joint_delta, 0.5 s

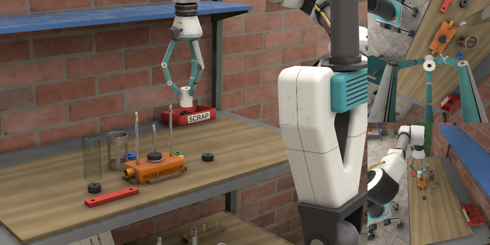R joints 124 46 -98 112 114 -96 78, 538 -182 245, 0 0 -100, 98 -22 0, 27, tips 0 -18 199, 18 11 199, -18 11 199. Torso joints 288. Base. Camera -491 1066 637, 61 -74 -29, -77 -64 -1

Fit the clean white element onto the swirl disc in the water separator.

R464374488394480540509485t500515495i480487492m520489493 B500500500
